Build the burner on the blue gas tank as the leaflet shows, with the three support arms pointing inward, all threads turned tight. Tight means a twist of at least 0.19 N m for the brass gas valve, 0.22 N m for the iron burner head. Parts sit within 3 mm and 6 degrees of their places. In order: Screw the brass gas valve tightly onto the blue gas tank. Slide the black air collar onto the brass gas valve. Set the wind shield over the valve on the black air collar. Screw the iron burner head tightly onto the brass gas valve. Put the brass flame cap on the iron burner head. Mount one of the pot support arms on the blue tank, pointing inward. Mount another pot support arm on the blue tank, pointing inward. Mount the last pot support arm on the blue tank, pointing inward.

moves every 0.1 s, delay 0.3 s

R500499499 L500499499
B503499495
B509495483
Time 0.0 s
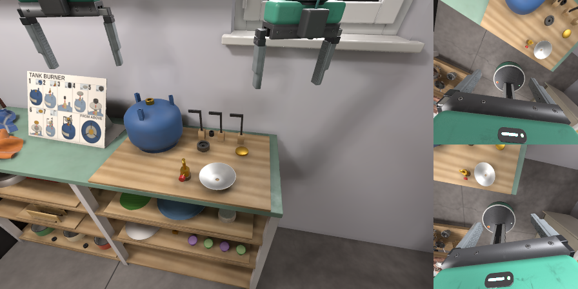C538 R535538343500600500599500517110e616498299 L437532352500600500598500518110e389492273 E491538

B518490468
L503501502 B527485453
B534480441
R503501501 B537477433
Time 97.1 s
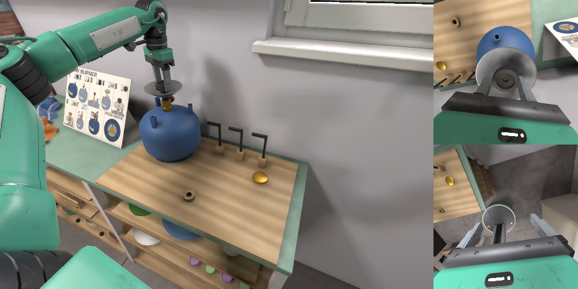C538 R599537298500600500588500453110e635498213 L454571420500600501448500586054e401535345 E529538

L499499498500551500500e503500502
L499499498500551500500
L499499498500551500500
L499499498500551500500
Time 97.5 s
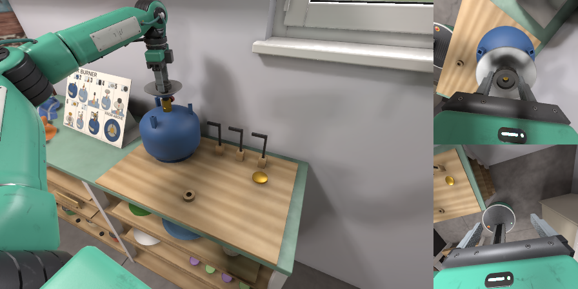C538 R599537298500600500588500453110e635498213 L454571420501600500522499598054e401536345 E529538

L499499498500548500500
L499498498500531500500
hold
hold
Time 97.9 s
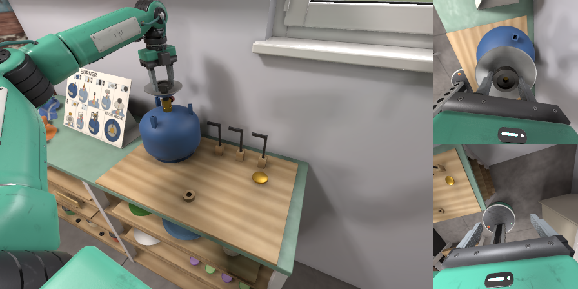C538 R599537298500600500588500453110e635498213 L454572420501600500577499564054e401537346 E529538

hold
L500498498500500500510
hold
hold
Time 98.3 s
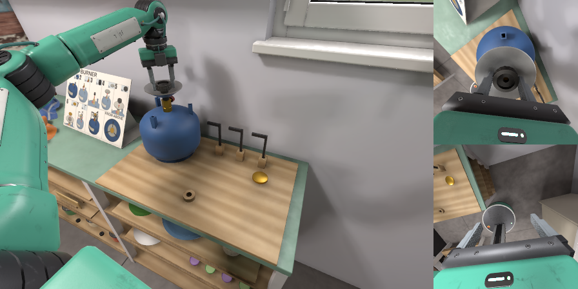C538 R599537298500600500588500453110e635498213 L454572420501600500592499540054e401538346 E529538

L500499499
L500500499500488500500e503496501
L500499499500467500500
L501498498500452501500
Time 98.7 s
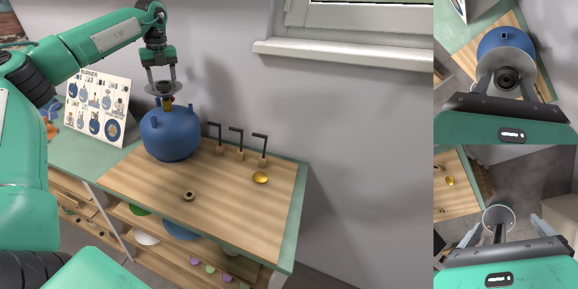C538 R599537298500600500588500453110e635498214 L454571420501600500592499540064e401538346 E529538

L501498498500447501500
L500499499500448500500
L500499499501448500500e502496500
L500499498500447500500
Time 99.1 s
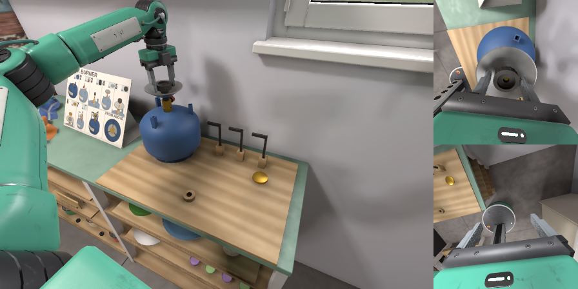C538 R599537298500600500588500453110e635498214 L454572420500600500560500580064e401537346 E529538

L501498498500447500500
L500498499500447500500
L500498499501447500500e502496500
L500499498501448500500
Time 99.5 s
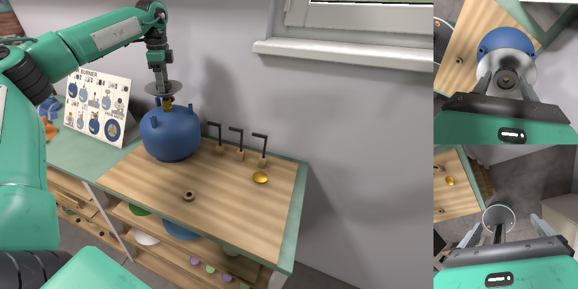C538 R599537298500600500588500453110e635498214 L454572420500600500487500599064e401536345 E529538

L501498498500447500500
L500499498500448500500
L500499499500447500500e503495500
L500499499500447500500
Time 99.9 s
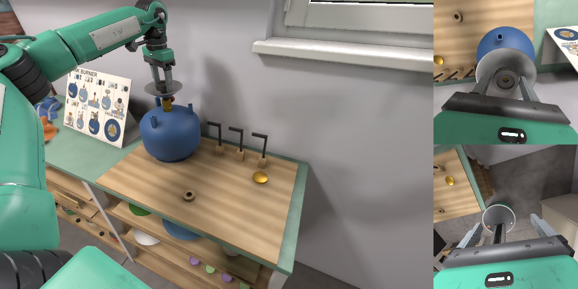C538 R599537298500600500588500453110e635498214 L454571420500600500420500561064e401535345 E529538

L501498498500447500500
L500499498500447500500
L500499499500447500500
L500499499500447500500e504495501
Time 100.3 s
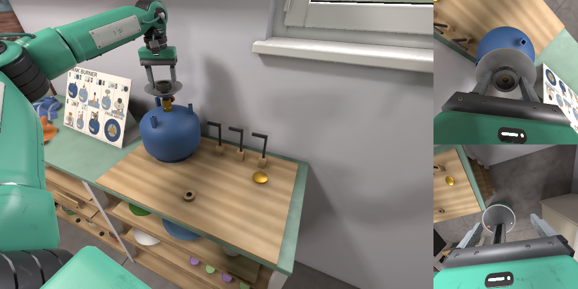C538 R599537298500600500588500453110e635498214 L454571420500600500401500486064e401533345 E529538

L500498498500447500500
L500498498500447500500
L500499498500448500500
L501499499500447500500
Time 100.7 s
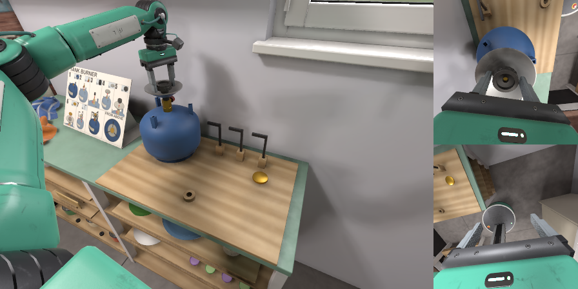C538 R599537298500600500588500453110e635498214 L454572420500600500440500420064e402533344 E529538

L501498499500447500500e504494500
L500498498500460500500
L500498498500480500500
hold
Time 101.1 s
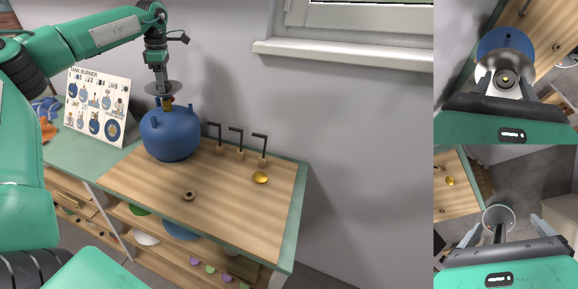C538 R599537298500600500588500453110e635498214 L454572420500600500514500401064e402532344 E529538

hold
L500499499500501500460
L500499498500501500460
L501499498500500500460
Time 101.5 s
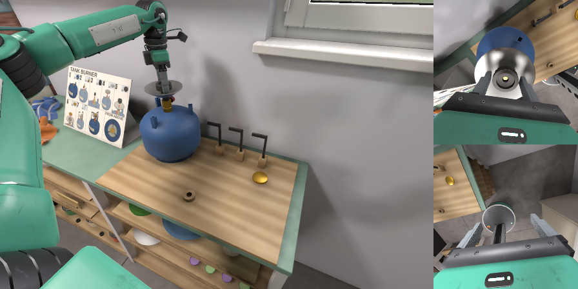C538 R599537298500600500588500453110e635498214 L454572420500600500541500409064e402530344 E529538

L501499498500500500490
L501499498500504500490
L501499498500522500490
L500499498500541500500
